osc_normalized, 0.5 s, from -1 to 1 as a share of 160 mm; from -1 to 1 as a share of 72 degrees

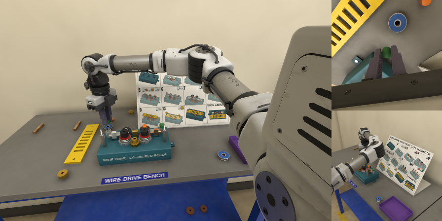R 723 361 71, 1 0 -100, 87 -50 1, 17. Base. Camera 143 184 412, 88 -9 -47, -11 -99 -1

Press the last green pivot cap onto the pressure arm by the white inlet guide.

[-0.179, -0.044, 0.144, 0.000, 0.000, 0.000, 1.00, 0.000, 0.000, 0.000]
